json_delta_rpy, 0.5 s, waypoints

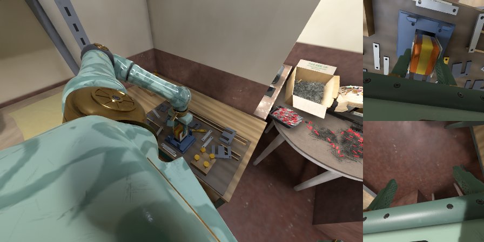R 371 -187 976, 0 -1 -100, 0 100 -1, 110. L 285 421 926, 0 0 -100, -34 94 0, 47. Base. Head 60 48. Camera 86 69 1437, 34 58 -74, 86 -51 0

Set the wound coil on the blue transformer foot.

{"right": {"position": {"x": -0.1, "y": -0.4, "z": -0.1}}, "left": {"position": {"x": -1.8, "y": -2.0, "z": -7.0}, "rotation": {"roll": -0.2, "pitch": 0.7, "yaw": 0.0}, "grip": 0.33}, "head": {"pan": -0.1, "tilt": 0.0}}
